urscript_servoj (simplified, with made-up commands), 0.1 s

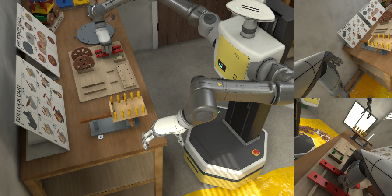R joints 79 90 -84 79 144 -75 -83, 571 -523 36, 1 4 -100, 18 98 4, 1, tips 16 37 134, 17 62 135, 7 47 76, -11 43 68. L joints -52 146 70 78 128 -59 -4, 689 319 293, 0 0 -100, -86 52 0, 104, tips 9 10 133, 25 -112 135, 7 -113 135, -11 -113 131. Torso joints 542. Base. Camera 996 826 1174, -29 -60 -74, -88 47 -3
right: servoj([1.3800, 1.5734, -1.4679, 1.3801, 2.5125, -1.3139, -1.4486])
right: rq_move(252)
right: set_thumb([0.016, 0.037, 0.134])
right: set_index([0.017, 0.062, 0.135])
right: set_middle([0.007, 0.047, 0.076])
right: set_ring([-0.011, 0.043, 0.068])
left: servoj([-0.9158, 2.5454, 1.2132, 1.3575, 2.2358, -1.0359, -0.0710])
left: rq_move(0)
left: set_thumb([0.009, 0.010, 0.133])
left: set_index([0.025, -0.112, 0.135])
left: set_middle([0.007, -0.113, 0.135])
left: set_ring([-0.011, -0.113, 0.131])
set_torso([0.542])
set_base([0.000, 0.000, 0.0000])

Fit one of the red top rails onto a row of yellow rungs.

right: servoj([1.4112, 1.5814, -1.4491, 1.3959, 2.5019, -1.3361, -1.4024])
right: rq_move(255)
right: set_thumb([0.021, 0.074, 0.116])
right: set_index([0.025, 0.026, 0.114])
right: set_middle([0.007, 0.047, 0.073])
right: set_ring([-0.011, 0.043, 0.066])
set_base([0.000, 0.000, -0.0001])
